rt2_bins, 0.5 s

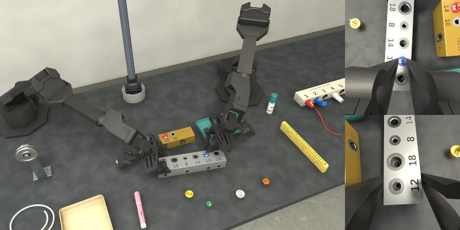R 418 78 834, -1 53 -85, 100 1 0, 56. L 407 228 871, 0 -38 -93, -100 -1 1, 14. Camera 1034 -1 1693, -70 12 -71, 17 98 -1

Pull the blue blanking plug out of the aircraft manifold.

0 128 128 128 128 128 128 78 128 129 114 129 129 129 201
